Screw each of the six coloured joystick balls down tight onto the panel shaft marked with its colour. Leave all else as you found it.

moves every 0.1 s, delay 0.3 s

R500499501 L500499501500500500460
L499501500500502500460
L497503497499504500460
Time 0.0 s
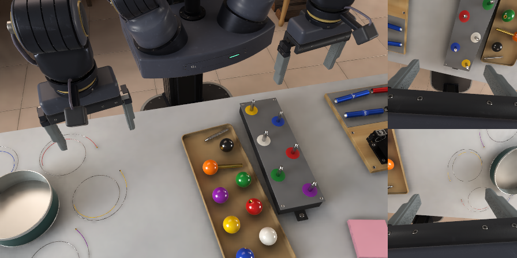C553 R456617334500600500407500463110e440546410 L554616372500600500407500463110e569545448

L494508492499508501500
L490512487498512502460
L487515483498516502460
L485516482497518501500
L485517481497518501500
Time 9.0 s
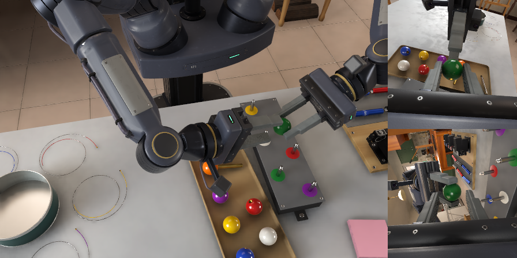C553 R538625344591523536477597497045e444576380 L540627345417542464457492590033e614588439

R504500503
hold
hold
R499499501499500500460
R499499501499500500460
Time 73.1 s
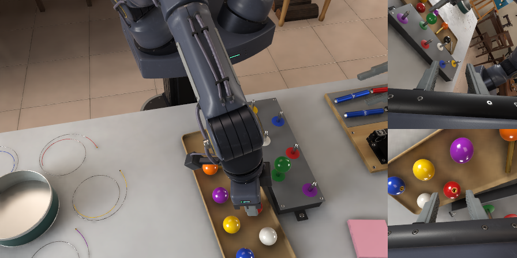C553 R528655320525597498508500600045e487568389 L585622365410542489460428557045e619586447

R500504501
hold
hold
R499499500500500500460
R499499500500500500460
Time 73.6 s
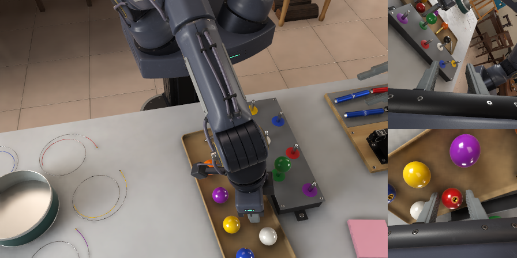C553 R531663319524597498507500600045e490573387 L585622366410542489460428557045e619586447

R499499501500500500460
hold
R500499501500500500460
R499499501500500500490
R499499501500500500490
R498495500500500500490 L498499500
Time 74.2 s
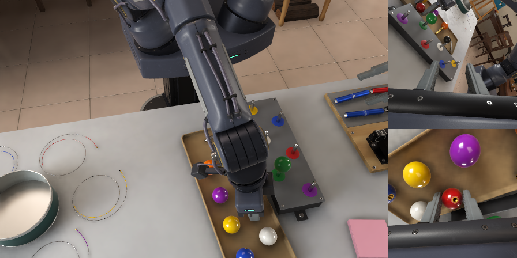C553 R531663319524597498507500600034e490573387 L585622365410542489460428557045e619586447

R498489500 L497499499501500500500
R497478501500499499500 L496499498
R496468502 L495499498501499501500
R499464505500497496500 L494499497501498501500
R503468508500495493500 L493499496502498502500
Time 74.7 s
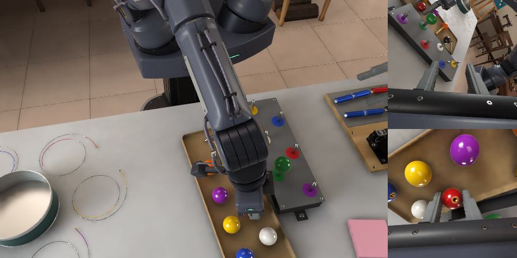C553 R530661319523597498507500600034e489572387 L585622365410542490460428557045e618586447

R507478511501492488500 L491499493503499502500
R510486513501490486500 L490500492503499502500
R512490514500489484500 L488500491503498502500
R513489515499489483500e482495498 L487500491503497502500
R512490515499489483500 L486499491503498503500
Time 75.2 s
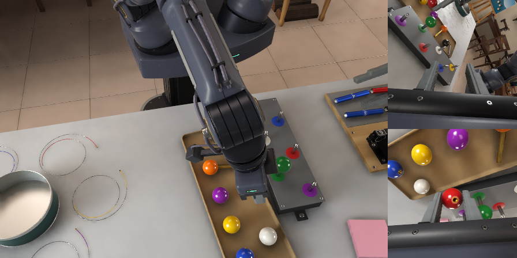C553 R531646322533594500500500600034e483565390 L582622363409540489461425553045e618587445

R513490515499489484500 L486499490503498503500
R512490515498490484500 L486499489504498503500
R512489516498491483500 L486500489504497503500
R511489515497491482500 L486500490503497502500
R511489514497491483500 L485500491503498502500
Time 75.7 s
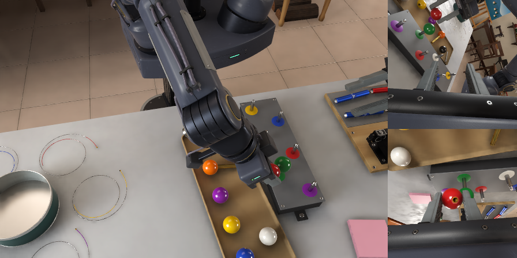C553 R538641329558581508480504598034e473562389 L576622357408536488463420548045e615588441

R511489514497492483500 L485501492503499502500e496508492
R512489515496492483500 L487502493502499502500
R511489515495493482500 L488501495502499502500
R511488515495493482500 L488501496
R511488515495494482500 L489501497501499501500
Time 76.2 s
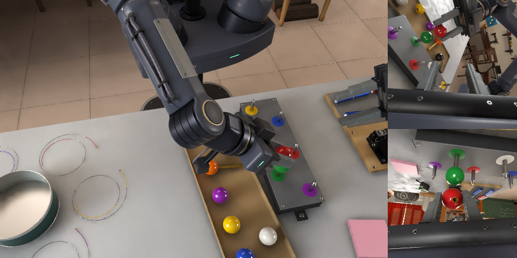C553 R544637336576563514469516594034e463563387 L569622352407533487464416541045e613590437

R511488515495494482500 L491501497
R510489514495495482500 L493501499
R509490513495496483500 L494501499
R507492511496497487500 L496500500
R504493507498498492500 L497500501
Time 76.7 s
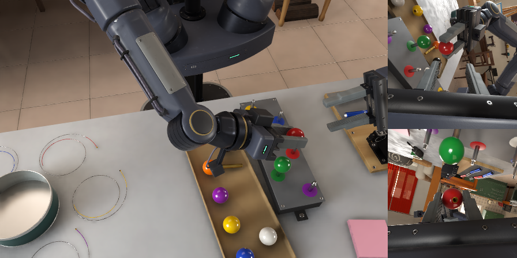C553 R550631343590538520466535587034e455568383 L563623350406531487466414538045e612592435

R502496504499499496500
R500499502
hold
hold
L499499501
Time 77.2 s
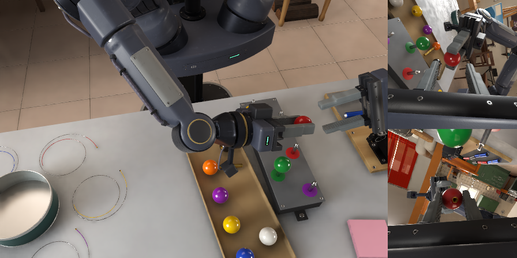C553 R554627348596518523471548582034e451573380 L561624349406531487466414538045e611592434

hold
R500499502
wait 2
R500499501
hold
L499499501501499500500
L497500501502498500500
L493502501503498499500
L487504500504497499500
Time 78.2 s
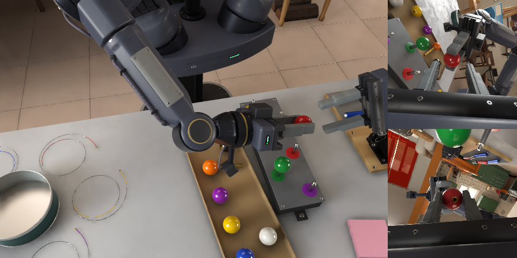C553 R554627348596518523471548582034e451573380 L561624349406531487466414538045e611592434

L482505498504497499500
L481506498
L481506498
L486504499
L491502499
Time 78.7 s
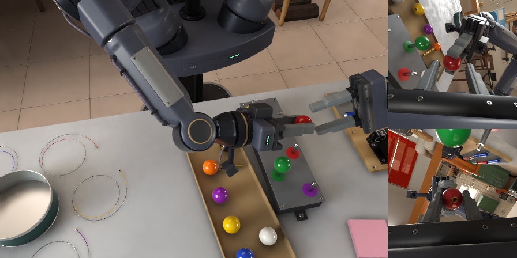C553 R554627348596518523471548582034e451573380 L556625348407533484464412532045e611590435

L495501500
hold
hold
L500499501500500500460
L500499501500500500460
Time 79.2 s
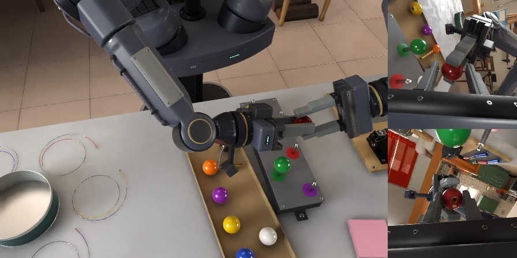C553 R554627348596518523471548582034e451573380 L550628347407533484463412531045e609590433

L500499501500500500460
L500499501500500500464
R500500501500500500511
hold
hold
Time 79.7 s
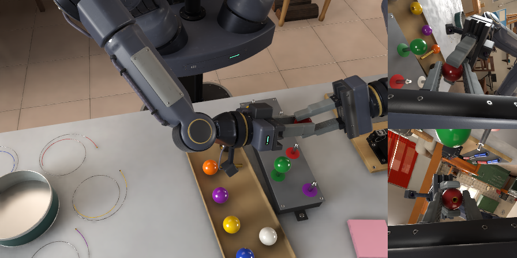C553 R554627348596518523471548583034e451573380 L550628347407533484463412531034e609590433

hold
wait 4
R494498500
R488496498
R478495495
R472494493498500500500 L499499501
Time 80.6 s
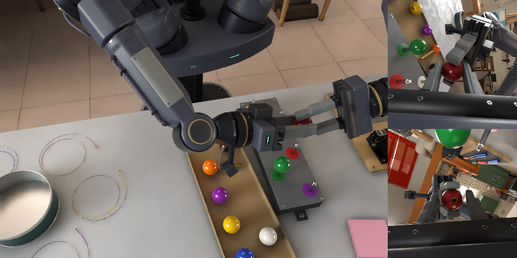C553 R554627348596518523471548583045e451573380 L550628347407533484463412531033e609590433

R472493492495500499500 L497496501502500499500
R478494493491499498500 L493492501505499499500
R486495493487499498500 L489485500508499499500
R492496494483499498500 L485479499512499499500
R495496494481499498500 L482474498514498498500
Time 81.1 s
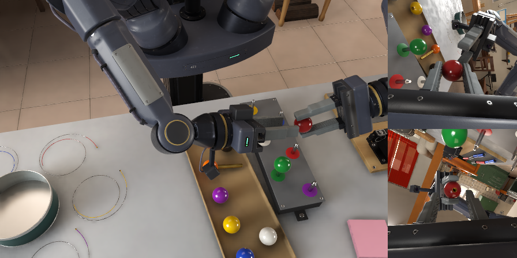C553 R545625346596519523471550582045e446571383 L550628347407533484463412531033e609589433

R496496494481499498500 L480473498515498497500
R496496494481499498500 L481474499515498497500
R495496494481499499500 L482476499514498497500
R495496493482499499500 L487482499510498498500
R496496493481499499500 L491487500506499499500
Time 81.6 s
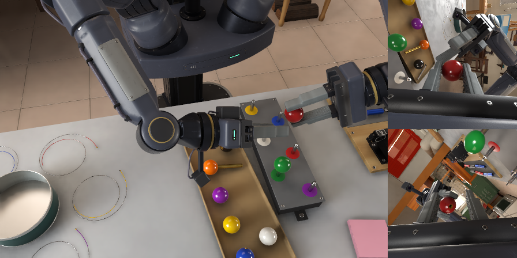C553 R539623341596521518472573562045e442569384 L542617346409540490459409510033e601582430

R496496494481498499500 L497494500503499500500
R496496495481498499500
R495496494481498500500
R495497494482498500500
R496496494481498500500
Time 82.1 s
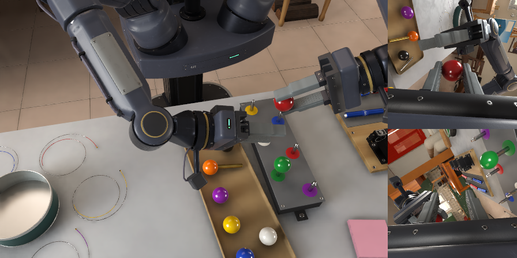C553 R537621338596525513472590533045e440568386 L536609345410544494456410494033e594578427

R496496494481498500500
R495496494481498500500
R495496493481498500500
R495496494481498501500
R496496494481497501500
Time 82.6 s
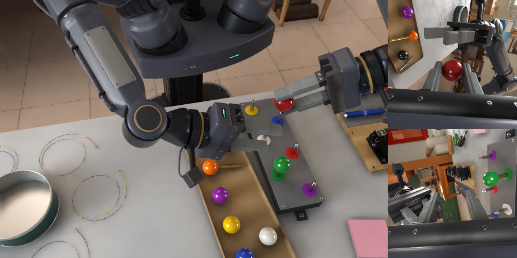C553 R534620334596528507472596500045e438567387 L536609345410544494456410494033e594578427

R496496494482497501500 L500499502
R497497494482497501500
R501498495484498502500
R507501496488499502500
R512502498492499501500
